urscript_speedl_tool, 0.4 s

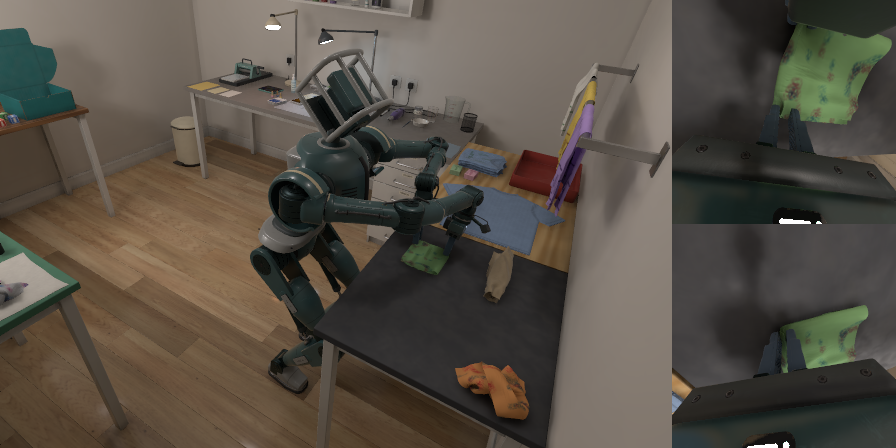R 435 809 1051, -19 97 -15, -48 -22 -85, 9. L 339 808 1106, -1 97 -26, -52 -23 -82, 14. Base. Camera 1592, 4 57 82, 100 -6 0

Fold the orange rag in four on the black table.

speedl(in_tool([0.001, -0.021, -0.005, 0.11, 0.00, 0.00]), a=5) # right
rq_move(192) # right
speedl(in_tool([0.000, -0.021, -0.005, 0.11, 0.02, 0.00]), a=5) # left
rq_move(191) # left
set_base([0.000, 0.000, 0.000])
